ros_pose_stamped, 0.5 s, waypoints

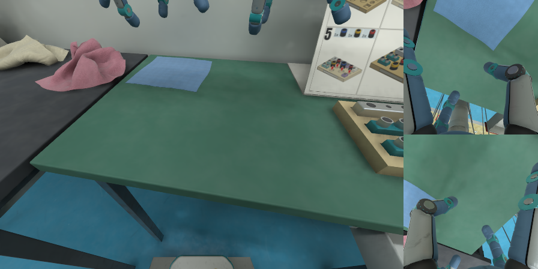R 432 -84 939, 1 3 -100, -92 40 0, 56, tips 0 -34 124, 96 0 109, 0 35 123, -96 0 109. L 470 84 940, 0 -3 -100, 90 -45 1, 56, tips 0 34 123, 96 0 109, 0 -35 123, -96 0 109. Base. Head 0 46. Camera 158 0 983, 69 0 -72, 0 -100 0
right_pose: {position: {x: 0.4320, y: -0.0839, z: 0.9389}, orientation: {x: -0.547, y: 0.837, z: 0.011, w: 0.012}}
right_gripper: {position: 0.0560}
right_thumb: {thumb_x: 0.0000, thumb_y: -0.0345, thumb_z: 0.1236}
right_index: {index_x: 0.0957, index_y: 0.0000, index_z: 0.1091}
right_middle: {middle_x: 0.0000, middle_y: 0.0349, middle_z: 0.1233}
right_ring: {ring_x: -0.0961, ring_y: 0.0000, ring_z: 0.1086}
left_pose: {position: {x: 0.4699, y: 0.0839, z: 0.9399}, orientation: {x: 0.850, y: 0.526, z: -0.007, w: 0.012}}
left_gripper: {position: 0.0557}
left_thumb: {thumb_x: 0.0000, thumb_y: 0.0344, thumb_z: 0.1233}
left_index: {index_x: 0.0961, index_y: 0.0000, index_z: 0.1087}
left_middle: {middle_x: 0.0000, middle_y: -0.0347, middle_z: 0.1230}
left_ring: {ring_x: -0.0957, ring_y: 0.0000, ring_z: 0.1086}
base: {forward: 0.0000, left: 0.0000, turn_left: 0.000}
head: {pan: 0.000, tilt: 0.801}

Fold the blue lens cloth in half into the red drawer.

right_pose: {position: {x: 0.4349, y: -0.0837, z: 0.9374}, orientation: {x: -0.547, y: 0.837, z: 0.012, w: 0.011}}
right_gripper: {position: 0.0561}
right_thumb: {thumb_x: 0.0000, thumb_y: -0.0346, thumb_z: 0.1236}
right_index: {index_x: 0.0958, index_y: 0.0000, index_z: 0.1091}
right_middle: {middle_x: 0.0000, middle_y: 0.0350, middle_z: 0.1233}
right_ring: {ring_x: -0.0960, ring_y: 0.0000, ring_z: 0.1087}
left_pose: {position: {x: 0.4729, y: 0.0840, z: 0.9383}, orientation: {x: 0.850, y: 0.526, z: -0.009, w: 0.011}}
left_gripper: {position: 0.0556}
left_thumb: {thumb_x: 0.0000, thumb_y: 0.0348, thumb_z: 0.1232}
left_index: {index_x: 0.0955, index_y: 0.0000, index_z: 0.1090}
left_middle: {middle_x: 0.0000, middle_y: -0.0348, middle_z: 0.1230}
left_ring: {ring_x: -0.0960, ring_y: 0.0000, ring_z: 0.1084}
base: {forward: 0.0285, left: 0.0015, turn_left: 0.039}
head: {pan: -0.002, tilt: 0.801}
